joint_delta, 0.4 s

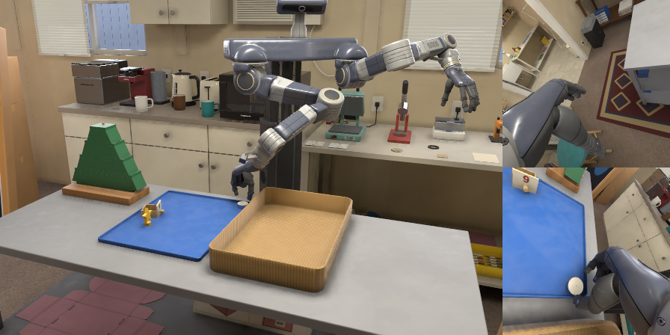R joints -52 73 115 106 -105 -76 101, 267 -301 54, 0 0 -100, -88 -47 1, 29, tips 15 16 125, 15 77 126, 6 43 75, -10 40 66, -22 39 60. L joints 4 109 79 101 -75 -105 -101, 366 473 335, 0 0 -100, -100 0 0, 96, tips 15 12 123, 21 -106 124, 4 -106 125, -13 -107 122, -28 -104 102. Torso joints 621. Base. Camera 1631 -737 629, -90 31 -32, 32 95 0

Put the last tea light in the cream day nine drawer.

R500469530483532521508499t500500500i500499500m500501500r500500500l501500500 B500500500
